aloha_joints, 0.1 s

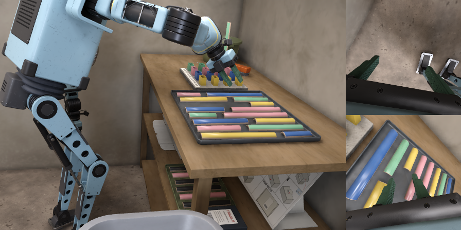R joints 87 78 -82 115 39 -72 27, 498 -493 917, 49 -39 -78, 21 -81 54, 41. L joints 40 28 -115 48 -161 16 -86, 143 322 378, 1 0 -100, 1 -100 0, 110. Torso joints 448. Base. Camera -475 -1332 1287, 58 72 -39, 80 -60 7
[0.695, 0.484, -2.005, 0.837, -2.814, 0.288, -1.495, 1.00, 1.527, 1.364, -1.431, 2.007, 0.678, -1.255, 0.479, 0.37, 0.448, 0.000, 0.000, 0.000]

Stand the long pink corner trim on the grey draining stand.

[0.696, 0.484, -2.007, 0.836, -2.812, 0.287, -1.495, 1.00, 1.449, 1.514, -1.411, 1.978, 0.747, -1.054, 0.703, 0.37, 0.448, 0.000, 0.000, 0.000]
